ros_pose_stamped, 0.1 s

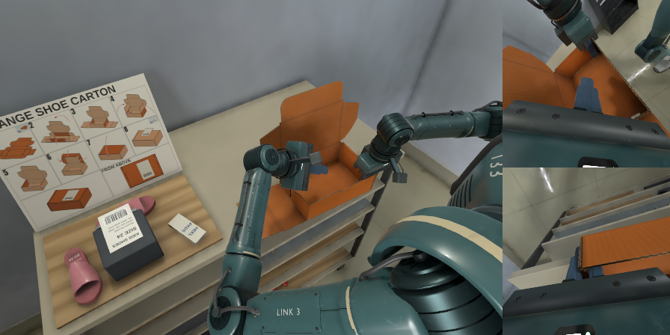R 379 -93 21, 12 -1 -99, 8 100 0, 9. L 421 46 112, -7 -82 -56, -53 51 -68, 0. Base. Camera 49 449 696, 60 -32 -73, -51 -86 -4
right_pose: {position: {x: 0.3788, y: -0.0928, z: 0.0208}, orientation: {x: 0.038, y: 0.997, z: -0.002, w: 0.060}}
right_gripper: {position: 0.0087}
left_pose: {position: {x: 0.4210, y: 0.0457, z: 0.1121}, orientation: {x: 0.230, y: -0.853, z: 0.440, w: 0.160}}
left_gripper: {position: 0.0000}
base: {forward: 0.0000, left: 0.0000, turn_left: 0.000}

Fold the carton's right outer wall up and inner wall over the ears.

right_pose: {position: {x: 0.3786, y: -0.0927, z: 0.0190}, orientation: {x: 0.039, y: 0.998, z: 0.001, w: 0.057}}
right_gripper: {position: 0.0041}
left_pose: {position: {x: 0.4283, y: 0.0187, z: 0.1119}, orientation: {x: 0.139, y: -0.889, z: 0.424, w: 0.103}}
base: {forward: -0.0001, left: 0.0000, turn_left: 0.000}
